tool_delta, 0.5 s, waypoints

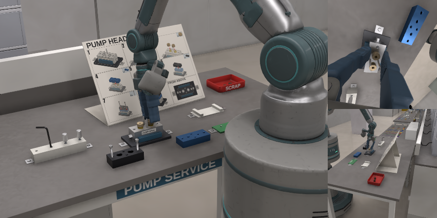R -51 604 1351, 11 97 -20, 47 -22 -85, 29. Base. Camera 675, -1 39 92, 100 3 0

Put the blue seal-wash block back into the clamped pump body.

R500507474500500500513 B500500500
